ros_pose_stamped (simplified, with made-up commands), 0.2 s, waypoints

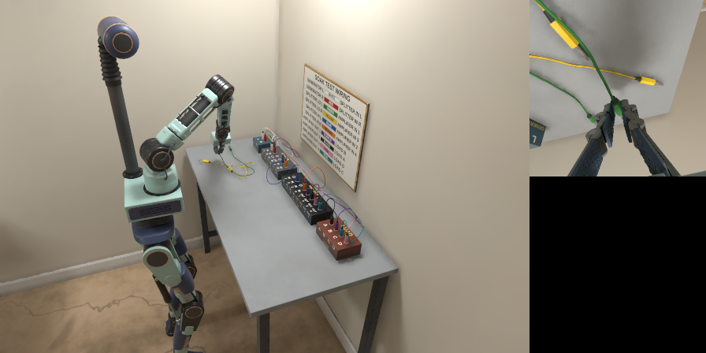R 358 497 85, -1 61 -80, -100 -3 -1, 14. Base. Camera 41 -1360 1098, 25 80 -54, 95 -30 0
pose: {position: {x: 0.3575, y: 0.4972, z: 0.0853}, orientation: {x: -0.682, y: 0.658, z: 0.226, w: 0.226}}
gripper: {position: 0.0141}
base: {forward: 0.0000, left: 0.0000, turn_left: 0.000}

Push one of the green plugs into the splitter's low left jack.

pose: {position: {x: 0.3675, y: 0.4833, z: 0.1475}, orientation: {x: -0.674, y: 0.642, z: 0.266, w: 0.251}}
gripper: {position: 0.0002}
base: {forward: 0.0000, left: 0.0002, turn_left: 0.000}
